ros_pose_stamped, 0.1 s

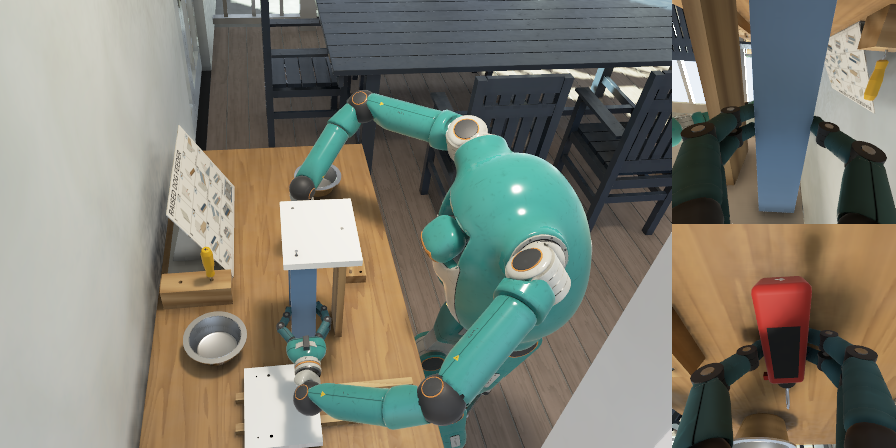R 465 -320 27, -1 -18 -98, 100 -4 -1, 35, tips 0 -25 144, 12 27 146, -12 27 146. L 499 83 172, -3 -100 1, 100 -3 -2, 53, tips 0 34 145, 12 -35 146, -12 -36 146. Base. Camera 576 954 1283, -12 -72 -68, -99 13 4
right_pose: {position: {x: 0.4646, y: -0.3201, z: 0.0267}, orientation: {x: 0.719, y: 0.689, z: -0.067, w: 0.059}}
right_gripper: {position: 0.0351}
right_thumb: {thumb_x: 0.0000, thumb_y: -0.0255, thumb_z: 0.1445}
right_index: {index_x: 0.0115, index_y: 0.0267, index_z: 0.1464}
right_middle: {middle_x: -0.0115, middle_y: 0.0267, middle_z: 0.1463}
left_pose: {position: {x: 0.4985, y: 0.0832, z: 0.1719}, orientation: {x: 0.501, y: 0.494, z: -0.515, w: 0.490}}
left_gripper: {position: 0.0529}
left_thumb: {thumb_x: 0.0000, thumb_y: 0.0345, thumb_z: 0.1447}
left_index: {index_x: 0.0115, index_y: -0.0354, index_z: 0.1464}
left_middle: {middle_x: -0.0115, middle_y: -0.0358, middle_z: 0.1460}
base: {forward: 0.0000, left: 0.0000, turn_left: 0.000}

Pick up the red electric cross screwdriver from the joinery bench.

right_pose: {position: {x: 0.4653, y: -0.3199, z: 0.0271}, orientation: {x: 0.719, y: 0.689, z: -0.067, w: 0.059}}
right_gripper: {position: 0.0202}
right_thumb: {thumb_x: 0.0000, thumb_y: 0.0111, thumb_z: 0.1247}
right_index: {index_x: 0.0115, index_y: -0.0054, index_z: 0.1334}
right_middle: {middle_x: -0.0115, middle_y: -0.0054, middle_z: 0.1333}
left_pose: {position: {x: 0.4992, y: 0.0837, z: 0.1709}, orientation: {x: 0.500, y: 0.495, z: -0.514, w: 0.490}}
left_gripper: {position: 0.0379}
left_thumb: {thumb_x: 0.0000, thumb_y: -0.0056, thumb_z: 0.1286}
left_index: {index_x: 0.0115, index_y: -0.0036, index_z: 0.1366}
left_middle: {middle_x: -0.0115, middle_y: -0.0018, middle_z: 0.1344}
base: {forward: 0.0000, left: -0.0001, turn_left: 0.000}
